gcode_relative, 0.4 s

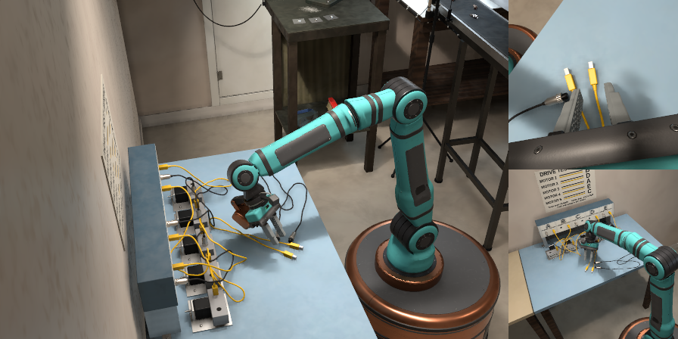R 648 141 65, -33 41 -85, 76 65 2, 32. Base. Camera 1072 1379 1283, -23 -77 -59, -95 31 -4

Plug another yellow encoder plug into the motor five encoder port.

G91 G1 X-1.9 Y1.8 Z-4.9 A-0.1 B0.3 C-0.1 S31.8
